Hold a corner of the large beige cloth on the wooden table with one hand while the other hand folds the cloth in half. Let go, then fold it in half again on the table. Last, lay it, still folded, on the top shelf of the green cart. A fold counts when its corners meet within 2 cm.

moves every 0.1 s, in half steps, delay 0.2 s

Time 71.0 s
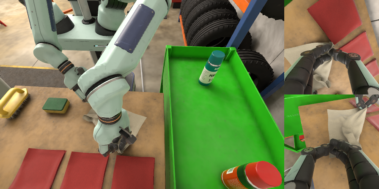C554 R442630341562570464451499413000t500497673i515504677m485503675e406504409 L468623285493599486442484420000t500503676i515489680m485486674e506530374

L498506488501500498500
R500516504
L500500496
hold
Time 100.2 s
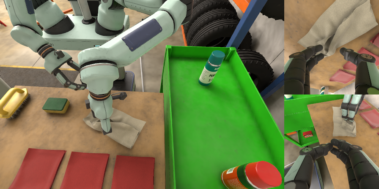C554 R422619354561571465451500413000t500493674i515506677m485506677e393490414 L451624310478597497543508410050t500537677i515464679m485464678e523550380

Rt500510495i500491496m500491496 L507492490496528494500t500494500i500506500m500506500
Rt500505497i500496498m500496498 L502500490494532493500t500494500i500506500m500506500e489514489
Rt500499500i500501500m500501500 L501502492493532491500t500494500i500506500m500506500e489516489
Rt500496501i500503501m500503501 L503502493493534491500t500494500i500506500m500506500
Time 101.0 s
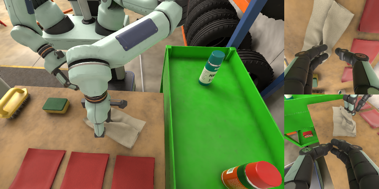C554 R422619354561571465451500413000t500492674i515507677m485507677e393490414 L455620305486599497507498400021t500522677i515479679m485478678e519550377

Rt500520490i500484492m500484492 L502502494492534492500t500494500i500506500m500506500
Rt500524487i500481490m500481490 L503504493495532491500t500494500i500506500m500506500
Rt500517491i500486493m500486493 L503502493495532491500t500494500i500506500m500506500
Rt500510495i500491496m500491496 L501500492493534491500i500506500m500506500e495514496
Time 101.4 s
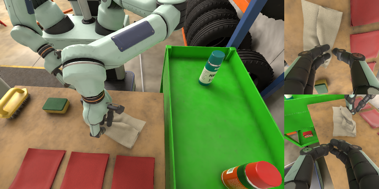C554 R422619354561571465451500413000t500496673i515504676m485504676e393490414 L456620303492600495478493403004t500513677i515487679m485487679e517553376

Rt500504497i500496498m500496498 L502502494493534491500t500493497i500507497m500506497e497516497
R506500492t500498500i500500501m500500501 L503502493492534492500t500486493i500512495m500512495
R514500482t500495501i500503501m500503501 L503502493492534492500t500482490i500514493m500514493
R525502467 L505502493493534491500t500481490i500515493m500515493e502516501
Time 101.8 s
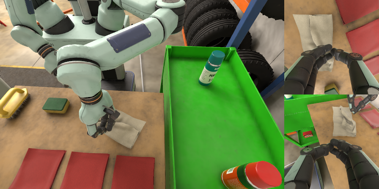C554 R422619354561571465451500413000t500495673i515505677m485505677e392490414 L456621302497600492454492411000t500507676i515494677m485494677e516555374

R535502454e519520491 L502502494495534491500t500488494i500509496m500509496e499518497
R538504447t500504499i500497499m500497499e521524487 L502502494495534491500t500494498i500505499m500504499
R541504446t500515494i500488495m500488495e520524485 L503502493493534491500t500501500i500499500m500500501
R541504446t500524487i500481490m500481490e515526485 L503502493492532492500t500502500i500499500m500498500
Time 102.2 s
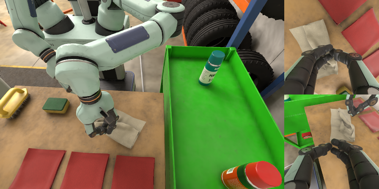C554 R428620346561571465451500413000t500491674i515507678m485507678e395492413 L457621300500599488433491426000t500505675i515495677m485495677e516558374

R541502444t500520489i500483491m500483491e513526484 L501502494492532492500t500502500i500499500m500499500
R541504444t500513493i500488494m500488494e514526482 L502506494495532491500t500499500i500501500m500500499
R541502446t500507496i500493497m500493497e514526482 L502508494494530493500m500501500
R538506451t500501499i500498499m500498499e514528482 L502518496495520496500
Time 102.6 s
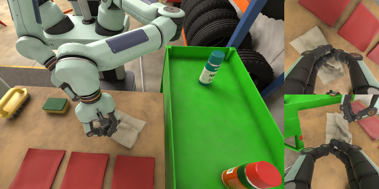C554 R436621336561571466451500413000t500496673i515504676m485504676e398497409 L458622299503599483418492443000t500507675i515494677m485494677e517562374

R534510460t500496501i500503501m500503501e515530485 L503530499497512497500
R528518471t500496501i500503501m500503501 L501534498
R523522482t500497501 L500534500
R518524488t500498501 L499528502
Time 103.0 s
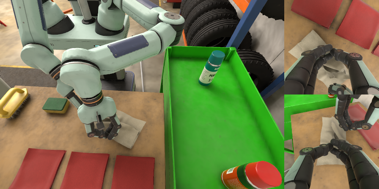C554 R445623325561571465451500413000t500493673i515506677m485506677e401503405 L458626298504598480410495457000t500507676i515494678m485494678e517567375

R514522493t500504499i500496499m500496499 L500522500
R507520494t500515494i500488495m500488495 L500516500t500494498i500505498m500505498
R503516497t500523487i500481490m500481490 L499514502t500484492i500513494m500512495e501516503
R501514498t500523487i500481490m500481490 Lt500475485i500520489m500518491
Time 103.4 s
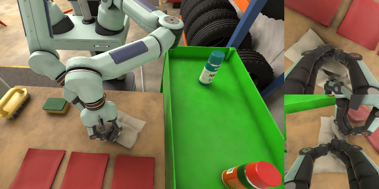C554 R449627323561571465451500413000t500492674i515507677m485507677e404509403 L458631298504598479410495457000t500507676i515494678m485495677e517570375

R500508500 Lt500475485m500518492
Lm500517492
hold
Rm500482491
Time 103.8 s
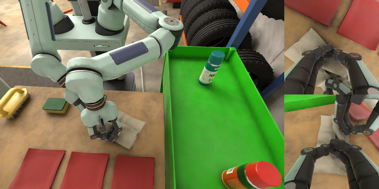C554 R449630322561571465451500413000t500497673i515504676m485504676e405511402 L458632298504598479410495457000t500504675i515496676m485497675e517571375

Ri500481491
hold
hold
Rt500521488
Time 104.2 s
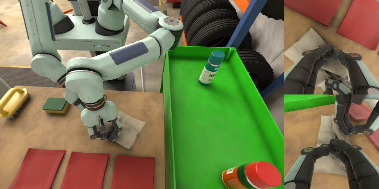C554 R449630322561571465451500413000t500496673i515504676m485504676e405511402 L458632298504598480410494457000t500504675i515496676m485497675e517571375

hold
hold
hold
hold
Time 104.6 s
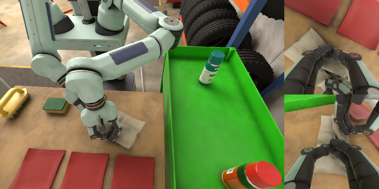C554 R449630322561571465451500413000t500496673i515504677m485504676e405511402 L458632298504598480410494457000t500504675i515496676m485497675e517571375

hold
hold
hold
R499504502
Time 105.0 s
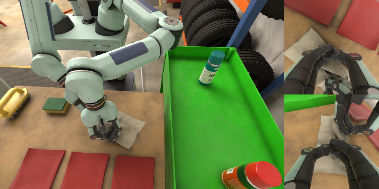C554 R449630322561571465451500413000t500497673i515504677m485504676e405511402 L458632298504598480410494457000t500504675i515496676m485497675e517571375

R498504504
R497504507
R495504511
R494504513t500521488
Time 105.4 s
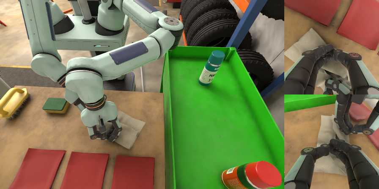C554 R449630323561571465451500413000t500497673i515504677m485504676e405511402 L458632298504598480410494457000t500504675i515496676m485497675e517571375

R494504513
R494504513
R494504513m500481491
R496504514
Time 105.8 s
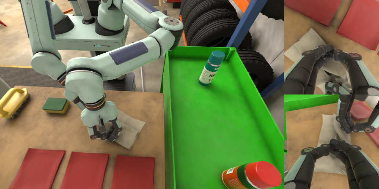C554 R448630325561571465451499413000t500497673i515504677m485504676e405510403 L458632298504598480410494457000t500504675i515496676m485497675e517571375

R496504514
R494504515
R494504515
R494504515
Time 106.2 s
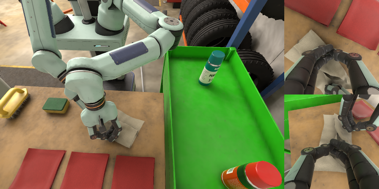C554 R447630328562571465451499413000t500497673i515504677m485504677e405509404 L458632298504598480410494457000t500504675i515496676m485497675e517571375

R494504513
R494504513
R494504515
R494504515
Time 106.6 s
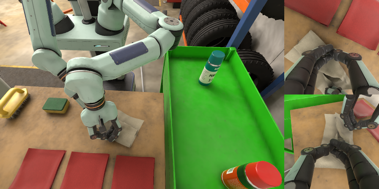C554 R446630330561571465451499413000t500497673i515504677m485504677e405508405 L458632298504598480410494457000t500504675i515496676m485497675e517571375

R494504513
R496504509
R497504507
hold
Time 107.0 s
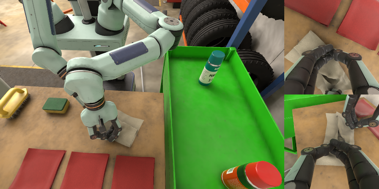C554 R445630333562570465451499413000t500497673i515504677m485504677e405507406 L458632298504598480410494457000t500504675i515496676m485497675e517571375

hold
hold
hold
hold
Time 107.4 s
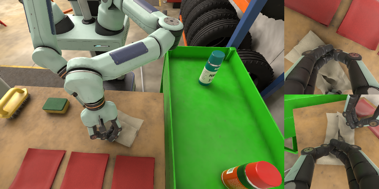C554 R445630333562570465451499413000t500497673i515504677m485504677e406506407 L458632298504598480410494457000t500504675i515496676m485497675e517571375

hold
hold
hold
hold
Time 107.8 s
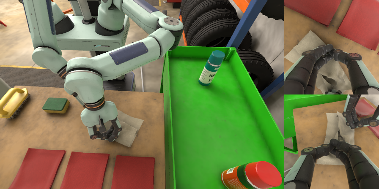C554 R445630333562571465451499413000t500497673i515504677m485504677e406506407 L458632298504598480410494457000t500504675i515496676m485497675e517571375

hold
hold
R498504504
R498504506
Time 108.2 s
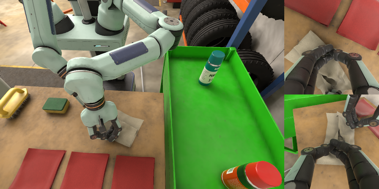C554 R445630333562571465451499413000t500497673i515504677m485504677e406506407 L458632298504598480410494457000t500504675i515496676m485497675e517571375

R496504509
R495504511
R494504513
R496504514
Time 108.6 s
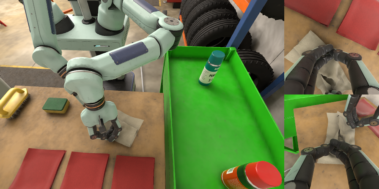C554 R445630335562571465451499413000t500497673i515504677m485504677e406506407 L458632298504598480410494457000t500504675i515496676m485497675e517571375

R496504514
R496504515m500481490
R496504515
R496504515
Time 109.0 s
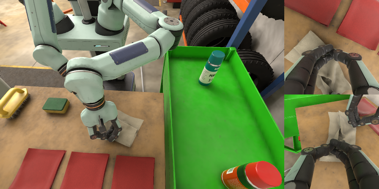C554 R444630337561571465451499413000t500497673i515504677m485504677e406505408 L458632298504598480410494457000t500504675i515496676m485497675e517571375

R496504515
R494504515
R494504513
R494504513
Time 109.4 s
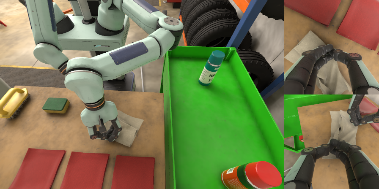C554 R443630340562570465451499413000t500497673i515504677m485504677e406505410 L458632298504598480410494457000t500504675i515496676m485497675e517571375

R496504515
R496504515
R497504512
hold
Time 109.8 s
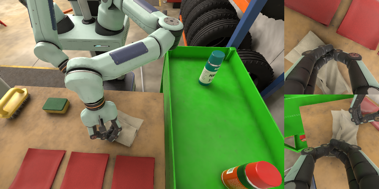C554 R442630342561570465451499413000t500497673i515504677m485504677e407504411 L458632298504598480410494457000t500504675i515496676m485497675e517571375

R498504504
hold
hold
hold
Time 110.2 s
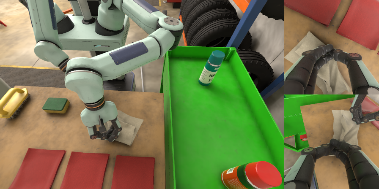C554 R442630343561571465451499413000t500497673i515504677m485504677e407503411 L458632298504598480410494457000t500504675i515496676m485497675e517571375

hold
hold
hold
hold
